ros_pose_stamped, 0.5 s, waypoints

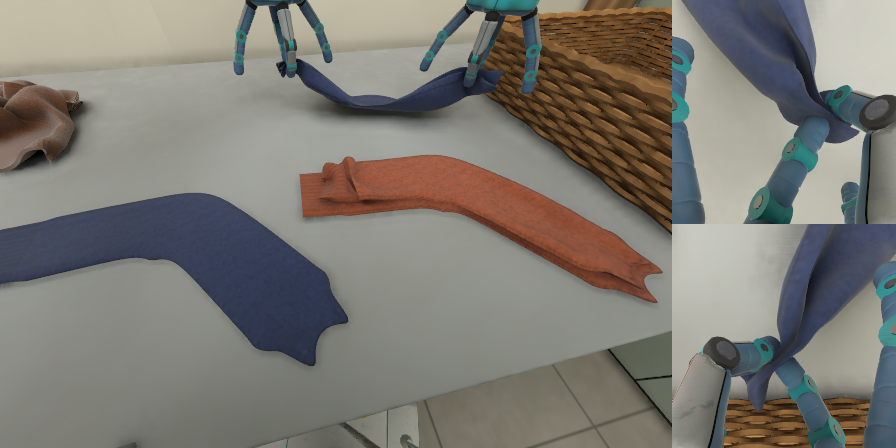R 585 -136 77, 0 -1 -100, 90 -43 0, 0, tips 0 -12 123, 75 0 122, 0 1 118, -76 0 122. L 594 163 77, 0 1 -100, -86 -50 -1, 0, tips 0 33 122, 76 0 122, 0 25 109, -75 0 122. Base. Head 9 52. Camera 152 11 223, 61 9 -78, 15 -99 0
right_pose: {position: {x: 0.5849, y: -0.1356, z: 0.0766}, orientation: {x: 0.845, y: 0.534, z: -0.001, w: 0.003}}
right_gripper: {position: 0.0000}
right_thumb: {thumb_x: 0.0000, thumb_y: -0.0121, thumb_z: 0.1232}
right_index: {index_x: 0.0753, index_y: 0.0000, index_z: 0.1218}
right_middle: {middle_x: 0.0000, middle_y: 0.0006, middle_z: 0.1180}
right_ring: {ring_x: -0.0758, ring_y: 0.0000, ring_z: 0.1218}
left_pose: {position: {x: 0.5939, y: 0.1634, z: 0.0767}, orientation: {x: -0.867, y: 0.499, z: 0.002, w: 0.004}}
left_gripper: {position: 0.0000}
left_thumb: {thumb_x: 0.0000, thumb_y: 0.0328, thumb_z: 0.1223}
left_index: {index_x: 0.0756, index_y: 0.0000, index_z: 0.1217}
left_middle: {middle_x: 0.0000, middle_y: 0.0253, middle_z: 0.1087}
left_ring: {ring_x: -0.0750, ring_y: 0.0000, ring_z: 0.1220}
base: {forward: 0.0000, left: 0.0000, turn_left: 0.000}
head: {pan: 0.150, tilt: 0.901}

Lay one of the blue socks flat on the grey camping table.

right_pose: {position: {x: 0.5522, y: -0.1110, z: 0.1263}, orientation: {x: 0.845, y: 0.534, z: -0.001, w: 0.004}}
right_thumb: {thumb_x: 0.0000, thumb_y: 0.0124, thumb_z: 0.1059}
right_index: {index_x: 0.0758, index_y: 0.0000, index_z: 0.1214}
right_middle: {middle_x: 0.0000, middle_y: -0.0230, middle_z: 0.0978}
right_ring: {ring_x: -0.0755, ring_y: 0.0000, ring_z: 0.1219}
left_pose: {position: {x: 0.5685, y: 0.1941, z: 0.1254}, orientation: {x: -0.867, y: 0.499, z: 0.002, w: 0.004}}
left_thumb: {thumb_x: 0.0000, thumb_y: 0.0137, thumb_z: 0.1143}
left_index: {index_x: 0.0762, index_y: 0.0000, index_z: 0.1217}
left_middle: {middle_x: 0.0000, middle_y: 0.0339, middle_z: 0.0988}
left_ring: {ring_x: -0.0751, ring_y: 0.0000, ring_z: 0.1219}
head: {pan: 0.151, tilt: 0.900}
